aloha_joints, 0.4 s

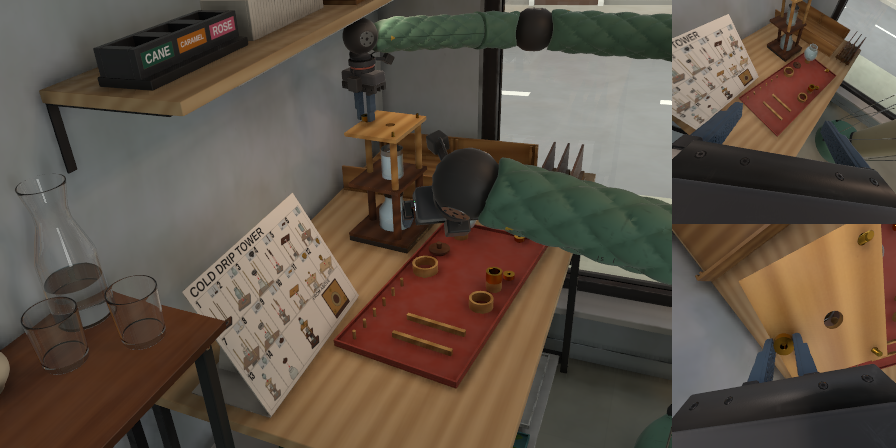R joints 90 29 -81 63 -94 97 -25, 1006 -225 339, -1 0 -100, -86 52 0, 25. L joints 91 77 -82 95 134 -72 -62, 760 486 431, 17 -75 -64, -97 -22 0, 110. Torso joints 758. Camera 710 1385 927, 21 -85 -49, -98 -20 -9
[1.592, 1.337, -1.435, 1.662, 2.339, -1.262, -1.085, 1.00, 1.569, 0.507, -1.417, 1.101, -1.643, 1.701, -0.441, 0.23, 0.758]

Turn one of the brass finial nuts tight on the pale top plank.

[1.593, 1.339, -1.434, 1.664, 2.339, -1.261, -1.085, 1.00, 1.560, 0.509, -1.397, 1.105, -1.655, 1.709, 0.450, 0.09, 0.758]
